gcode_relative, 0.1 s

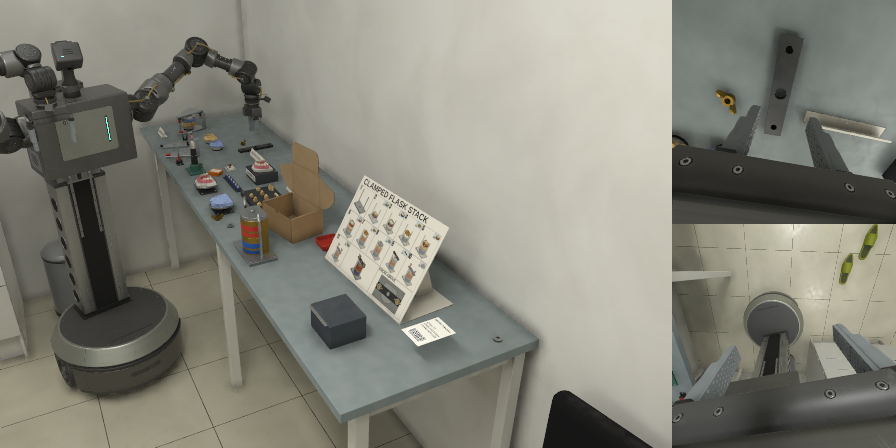R 342 -181 351, 0 0 -100, 0 -100 0, 110. L 62 785 97, 0 -1 -100, 97 -25 0, 55. Base. Camera 2370 -773 1039, -66 59 -46, 67 74 -1

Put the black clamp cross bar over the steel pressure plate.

T2 G91 G1 X-1.3 Y0.9 Z-10.5
